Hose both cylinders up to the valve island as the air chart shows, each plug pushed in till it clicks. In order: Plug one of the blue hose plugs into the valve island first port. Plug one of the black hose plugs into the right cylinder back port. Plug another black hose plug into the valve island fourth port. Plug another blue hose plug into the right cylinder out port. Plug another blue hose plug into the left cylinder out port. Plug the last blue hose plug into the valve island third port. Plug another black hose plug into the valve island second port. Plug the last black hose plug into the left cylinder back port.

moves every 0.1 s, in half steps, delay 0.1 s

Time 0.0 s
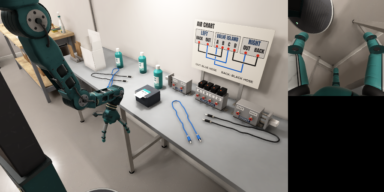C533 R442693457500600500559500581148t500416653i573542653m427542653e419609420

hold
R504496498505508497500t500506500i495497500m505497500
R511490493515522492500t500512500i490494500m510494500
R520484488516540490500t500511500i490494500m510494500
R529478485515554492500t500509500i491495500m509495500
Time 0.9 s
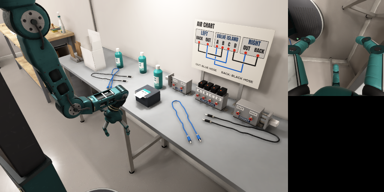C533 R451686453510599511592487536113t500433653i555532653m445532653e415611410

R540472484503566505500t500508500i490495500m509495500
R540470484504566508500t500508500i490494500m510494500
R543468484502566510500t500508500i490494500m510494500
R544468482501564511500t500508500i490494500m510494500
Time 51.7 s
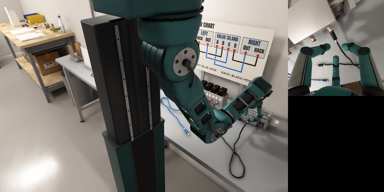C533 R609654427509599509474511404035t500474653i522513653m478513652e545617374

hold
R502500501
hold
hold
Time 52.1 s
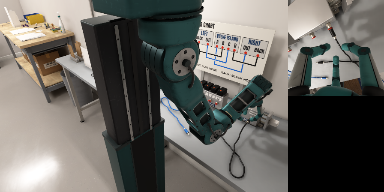C533 R609652426509599509474511404035t500474653i522513653m478513653e544618373

R487500502500488500500
R474502506500474500500
R459504509500460500500
R450502512500452500500
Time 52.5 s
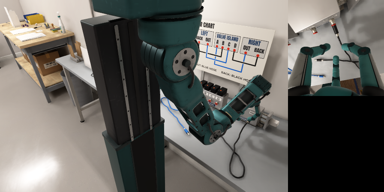C533 R605652426508599510485511402035t500474653i522513653m478513653e544618373

R442502514500444500500
R436502513502442501500
R433502514502442501500
R435504515499442502500
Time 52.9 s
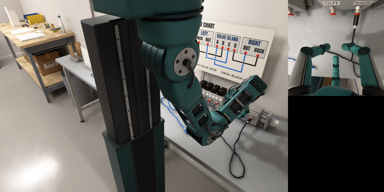C533 R591653430503599513530511405035t500474653i522513653m478513653e541619373

R437512516499440502500
R440522515501442503500
R446534512501446503500
R454540509500452500500
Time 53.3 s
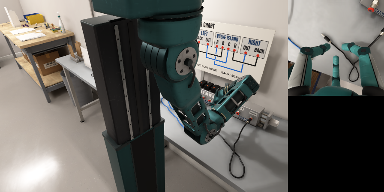C533 R579656432498599513562511423035t500474653i522513653m478513653e540619375

R466536509500462500500
R477528505499474502500
R487514502
hold
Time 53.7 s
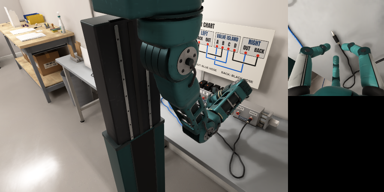C533 R572663434495599512580511441035t500474653i522513653m478513653e538619376

R500500500
hold
R502504501502500501500
R502520505510504503500
R501538510518510505500
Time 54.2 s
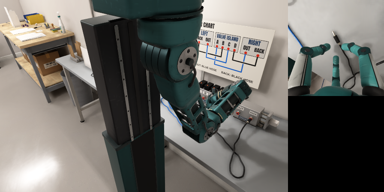C533 R573665435494599514579514440035t500474653i522513653m478513653e538619376

R499546511515508506500
R498542508t500504500i497499500m503499500
R497528505t500506500i496497500m504497500
R498516504t500506500
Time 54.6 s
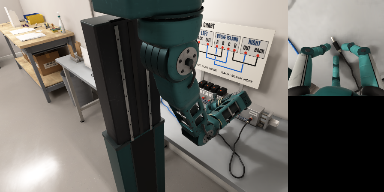C533 R572673436492597521576520439033t500476653i522512653m479512652e537620374

R499510502500502500500t500506500i495497500m503498501
Rt500506500i495497500m502499501
R500506500t500506500m502499502
R500506500t500506500i495497500m501499502
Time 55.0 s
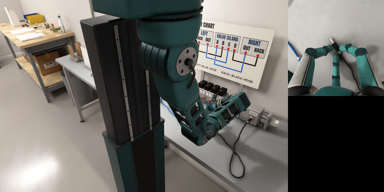C533 R572674437492597521576520438018t500484653i516509653m486508651e537620374

Rt500501500i499500500m501499502
R498508499t500500499m502499501
Rt500502499i498499499m499501501
Rt500516493i483490491m512493493
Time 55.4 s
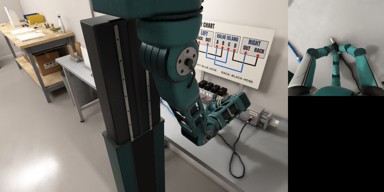C533 R572674437492597522576520438014t500485653i516509653m489506651e537620374

Rt500527485i469482478m525486481
R498508499t500533477i460477465m534480468
R498508499t500528480i462478467m529483473
hold
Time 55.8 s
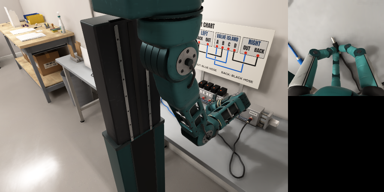C533 R572674437493597522576520438004t500493650i515509652m494503649e537620374

Rt500526480i461477465m529483472
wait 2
R498484499
R500458500
R501440507500510500500
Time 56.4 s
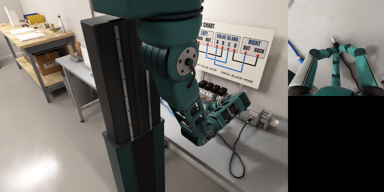C533 R572672437492597521576520438004t500493650i515509652m494503649e537620374

R500440513500522500500
R496456523498538499500
R497474530498550499500
R496484537497558501500
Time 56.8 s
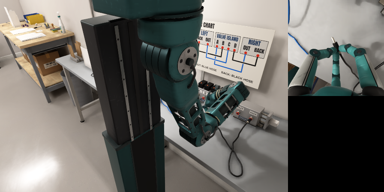C533 R572661440497598522562519424004t500493650i515509652m494503649e535621374

R499486540500560500500
R499486540500562500500
R498486538498562499500
R498486538498562499500
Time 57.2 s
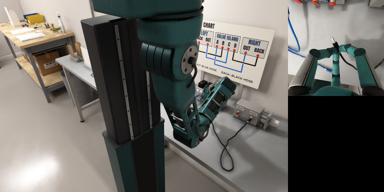C533 R572658448506598520524518404004t500493650i515509652m494503648e530622374

R498490538500560500500
R506500540500550500500
R513514539500538500500
R523526533500522500500
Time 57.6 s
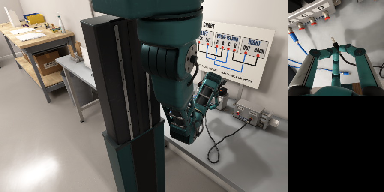C533 R573657456512598515485517403004t500494650i515509652m494503648e527622378

R528534529
R529524522
R523510517
R512502511
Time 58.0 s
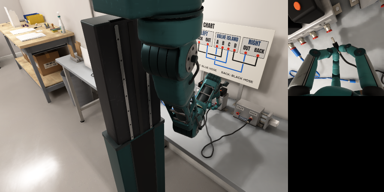C533 R579663462513598514479517404004t500494649i515509652m494503649e530620383

hold
hold
hold
hold
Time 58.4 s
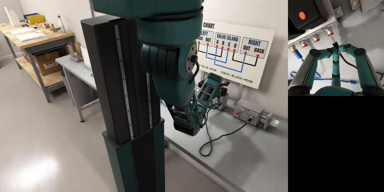C533 R580663463513598514479517404004t500494649i515509652m494503649e531619384

hold
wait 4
R501500503500504500500
R503500506500508500500
R505500507500508500500
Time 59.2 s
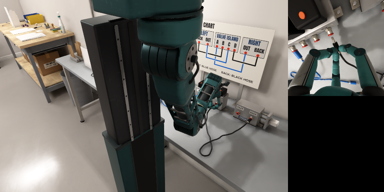C533 R580663463514598514478517404004t500494650i515509652m494503648e531619384

R506500506
R508500507
R508498507
R509498505
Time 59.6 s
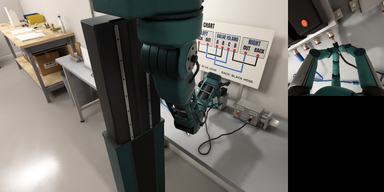C533 R581663465514598514475517405004t500494650i515509652m494503649e532618386

R505502503
hold
hold
R509500505
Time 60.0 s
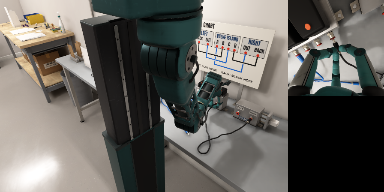C533 R581663465514598514475517405004t500494650i515509652m494503649e532618386

R513500509
R518498512501500498500
R521498516
R523496517502500496500
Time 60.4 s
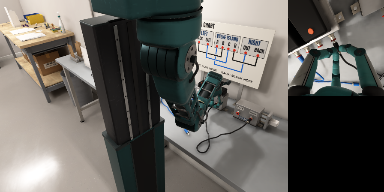C533 R583663466514598513475516405004t500494649i515509652m494503649e534616388

R525494516
R525494516505500496500
R524494515
R522494514
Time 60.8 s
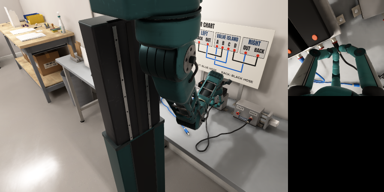C533 R584663467514598514475517405004t500494649i515509652m494503649e534616389

R520494513
R515496510502500496500
R509498505501500498500
R503500499500502500500
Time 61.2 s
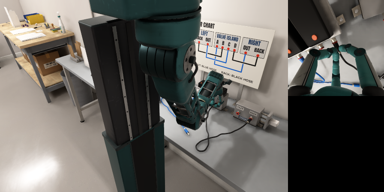C533 R584663467514598514475517405004t500494649i515509652m494503649e534616389

R497502496
R497502496498500499500
hold
hold
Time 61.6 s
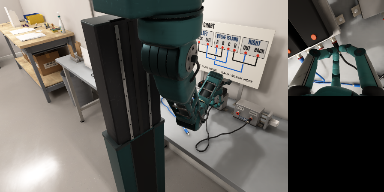C533 R584663467514598514475517405004t500494649i515509652m494503649e533616388

R497502496499500502500t500520487i468481477m523487481
Rt500507496i488493494m508495494
Rt500499500i500500501m499500500
Rt500499500i501500500
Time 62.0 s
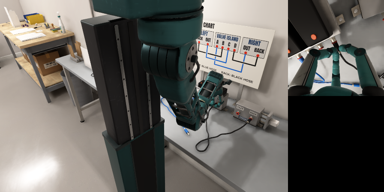C533 R584663467514598513475517405005t500493650i516509653m494504649e534616388

Rt500498500i501501500m498501500
Rt500498499i501501499m498501500
Rt500493500i503502499m495503501
R500500500t500490501i504502499m493504502
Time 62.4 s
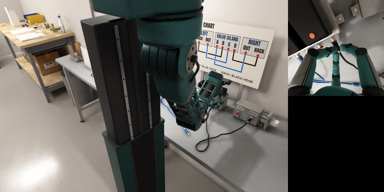C533 R583663466514598513475516405010t500490650i518510653m492505649e534616388

Rt500490503m492504503
Rt500495502i501500500m494504502
Rt500498501i498499500m496502502
R500498500i497498500
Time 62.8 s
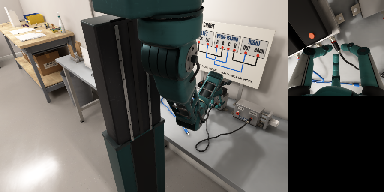C533 R583663466514598513475516405025t500480652i521512652m484509652e534616388

Rm498501501
R500498500
R498494499t500496500i502501500m497502500
R490480492t500494500i504503500m495503500
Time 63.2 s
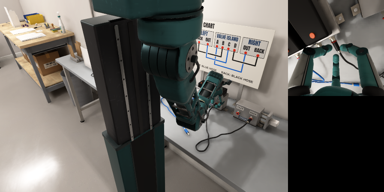C533 R583663466514598513475516405025t500480652i518511652m482510653e534616388

R482464483
R474450477
R472448476
R482466483
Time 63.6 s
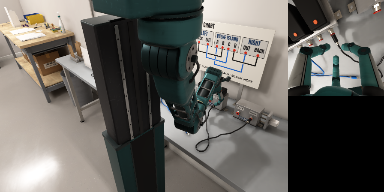C533 R578653462514598514475517405035t500474652i522513652m478513653e531618385

hold
R500500500
hold
R500500496
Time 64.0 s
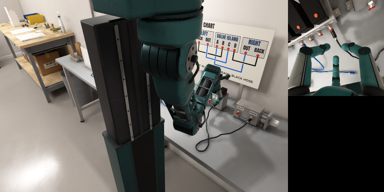C533 R578652462514598513475516405036t500474652i522513652m477513653e530619385

R505494471500504500500
R512490440498510499500
R518484408497518501500
R522480384497522501500
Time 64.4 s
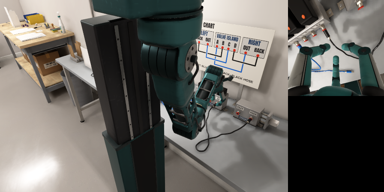C533 R580650450515598512468516406036t500474652i522513652m477513653e529621379

R526478373497524501500
R527478371496528500500
R525480375495530502500
R522480384495528502500
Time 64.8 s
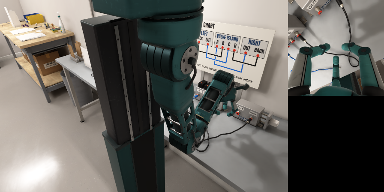C533 R584646427516598508453515413036t500474652i523513652m477513653e526624369

R518484409497524501500
R514490437497518501500
R508496468
R503498490
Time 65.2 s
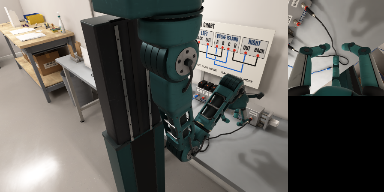C533 R588643409516599504440513421036t500474652i523513652m477513653e523625363

hold
hold
B498500501
B492500504
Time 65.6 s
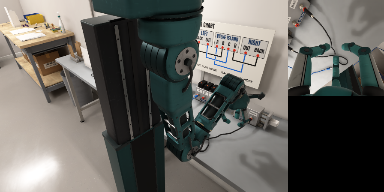C533 R588643409516599504440512421036t500474652i523513652m477513653e523625363

R500500500 B484500510
B475500515
B467499520
B459499525
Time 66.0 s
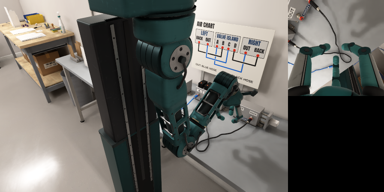C533 R580643420515599504444512418036t500474652i523513652m477513653e517625371

B452499529
B445498532
B440498536
B435498538
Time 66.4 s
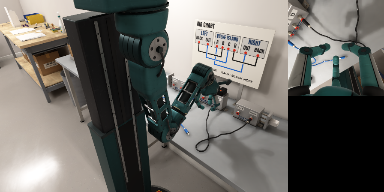C533 R564643441515599506450512414036t500474652i523513652m477513653e507625385

B432497540
R498498503 B429497543
B427497542
R499500499 B426497542
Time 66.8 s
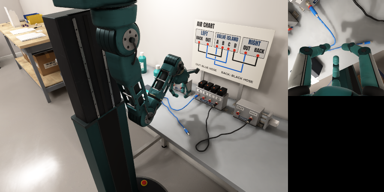C533 R536643471514599507461512409036t500474652i523513652m477513653e487625407

B427497543
B429497542
B431497540
B435497538
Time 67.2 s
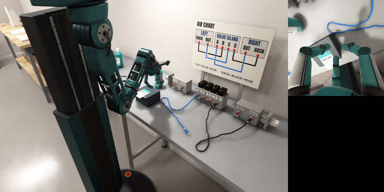C533 R499643501513599509474512404036t500474652i523513652m477513653e456625433

B440498535
B446498531
B452498528
B458499524
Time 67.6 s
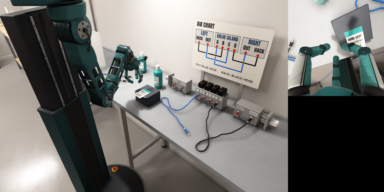C533 R470643518513599510484512402036t500474652i523513652m477513653e435625447

B466499518
B474499515
R505500497 B483499511
R505500497 B491500504
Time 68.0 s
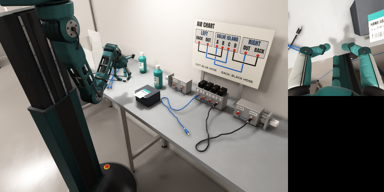C533 R456643525512599511488512401036t500474652i523513652m477513653e424625452

hold
hold
hold
hold
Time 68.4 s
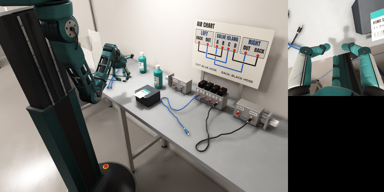C533 R456643525512599511488512401036t500474652i523513652m477513653e423625453

hold
R519500500500506500500 B500500500
R547498500502512499500
R577498495502520499500
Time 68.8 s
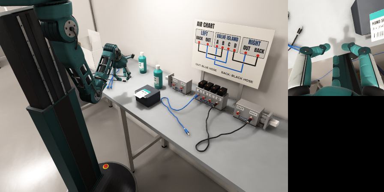C533 R460643525512599511484513402036t500474652i523513652m477513653e424625454

R599500489501526497500
R610500480501530497500
R610500473501530497500
R606502463501528497500
